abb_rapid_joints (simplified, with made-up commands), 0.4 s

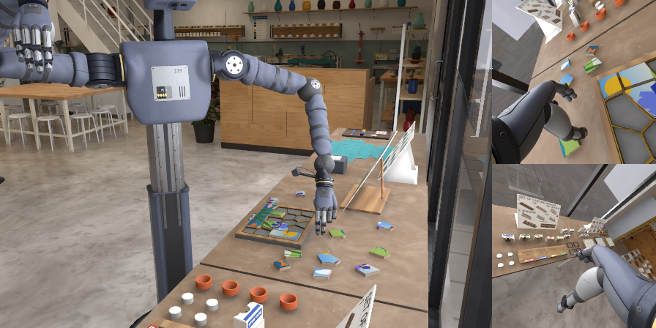R joints 109 69 -67 108 -94 98 -142, 480 -340 638, 0 0 -100, 100 0 0, 96, tips 15 -12 123, 21 106 124, 4 106 125, -13 107 122, -28 104 102. L joints 7 75 -59 87 136 -7 -75, 369 444 53, 0 0 -100, -89 45 0, 66, tips 15 -6 124, 24 -87 126, 7 -87 125, -10 -40 66, -22 -39 59. Torso joints 913. Camera 1533 -256 696, -90 33 -29, 35 94 -1
T_ROB_R: MoveAbsJ [109.4,68.9,-67.0,108.0,-94.0,98.1,-142.4], v10, fine, tool0;
T_ROB_R: g_MoveTo 96.0;
T_ROB_R: Set_thumb [15.0,-12.0,123.1];
T_ROB_R: Set_index [21.1,105.6,124.2];
T_ROB_R: Set_middle [4.0,106.3,125.3];
T_ROB_R: Set_ring [-12.5,106.7,121.6];
T_ROB_R: Set_little [-28.1,104.4,102.2];
T_ROB_L: MoveAbsJ [6.8,74.8,-59.0,87.1,135.6,-7.1,-74.6], v10, fine, tool0;
T_ROB_L: g_MoveTo 66.5;
T_ROB_L: Set_thumb [15.1,-5.8,124.5];
T_ROB_L: Set_index [23.6,-87.1,125.6];
T_ROB_L: Set_middle [6.7,-87.4,125.2];
T_ROB_L: Set_ring [-10.2,-40.0,66.0];
T_ROB_L: Set_little [-21.8,-39.4,59.1];
Set_torso [912.8];

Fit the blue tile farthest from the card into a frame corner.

T_ROB_R: MoveAbsJ [109.5,68.7,-67.0,107.6,-94.0,98.2,-142.6], v10, fine, tool0;
T_ROB_L: MoveAbsJ [29.4,63.8,-71.3,76.0,110.9,-16.9,-52.0], v300, fine, tool0;
T_ROB_L: g_MoveTo 66.7;
T_ROB_L: Set_thumb [15.2,-5.7,124.5];
T_ROB_L: Set_index [23.6,-87.3,125.6];
T_ROB_L: Set_middle [6.7,-87.6,125.2];
T_ROB_L: Set_ring [-10.3,-40.0,66.0];
T_ROB_L: Set_little [-21.6,-39.4,59.1];
Set_torso [911.8];
